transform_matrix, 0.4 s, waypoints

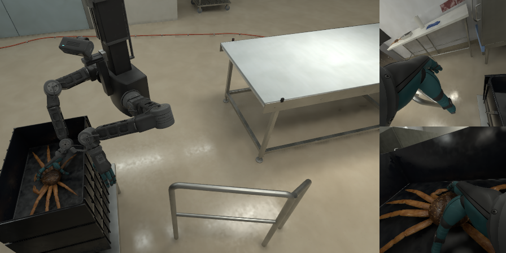R 613 91 864, 30 65 -70, 91 -41 2, 96, tips 8 -33 109, 23 130 107, 4 135 106, -13 133 103. L 397 476 1131, 10 -4 -99, 6 -100 4, 96, tips 15 12 123, 21 -106 124, 4 -106 125, -13 -107 122. Base. Camera 493 1262 2171, -44 -54 -71, -77 63 0
right matrix: 0.274 0.913 0.303 0.613 0.643 -0.408 0.649 0.091 0.716 0.017 -0.698 0.864; gripper: 0.096; thumb: 0.008 -0.033 0.109; index: 0.023 0.130 0.107; middle: 0.004 0.135 0.106; ring: -0.013 0.133 0.103
left matrix: 0.994 0.061 0.095 0.397 0.065 -0.997 -0.035 0.476 0.093 0.041 -0.995 1.131; gripper: 0.096; thumb: 0.015 0.012 0.123; index: 0.021 -0.106 0.124; middle: 0.004 -0.106 0.125; ring: -0.013 -0.107 0.122
base: 0.000 0.000 0.000

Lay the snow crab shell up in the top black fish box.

right matrix: 0.279 0.911 0.303 0.611 0.645 -0.412 0.644 0.087 0.711 0.015 -0.703 0.879; thumb: 0.015 -0.036 0.107; index: 0.022 0.130 0.107; middle: 0.004 0.131 0.107; ring: -0.012 0.132 0.104
left matrix: 0.994 0.061 0.095 0.397 0.065 -0.997 -0.035 0.476 0.092 0.041 -0.995 1.131
